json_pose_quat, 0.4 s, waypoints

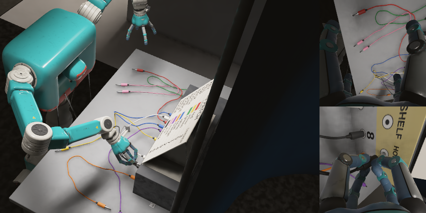R 565 -230 126, 71 2 -70, 51 -70 49, 9, tips 0 -16 122, 5 0 117, 0 6 117, -16 0 122. L 288 353 297, 16 0 -99, 69 71 12, 126, tips 0 73 123, 73 0 123, 0 -73 123, -72 0 123. Base. Camera 897 -1080 1513, -20 64 -74, 90 42 13
{"right": {"position": [0.565, -0.230, 0.126], "rotation": [0.139, 0.850, 0.358, 0.360], "gripper": 0.009, "thumb": [0.000, -0.016, 0.122], "index": [0.005, 0.000, 0.117], "middle": [0.000, 0.006, 0.117], "ring": [-0.016, 0.000, 0.122]}, "left": {"position": [0.288, 0.353, 0.297], "rotation": [0.074, 0.379, 0.922, 0.032], "gripper": 0.126, "thumb": [0.000, 0.073, 0.123], "index": [0.073, 0.000, 0.123], "middle": [0.000, -0.073, 0.123], "ring": [-0.072, 0.000, 0.123]}, "base": [0.000, 0.000, 0.000]}

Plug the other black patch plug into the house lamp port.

{"right": {"position": [0.568, -0.230, 0.126], "gripper": 0.000, "thumb": [0.000, -0.001, 0.113], "index": [-0.005, 0.000, 0.110], "middle": [0.000, -0.005, 0.110], "ring": [0.007, -0.002, 0.108]}, "left": {"position": [0.289, 0.353, 0.297], "ring": [-0.073, 0.000, 0.123]}}
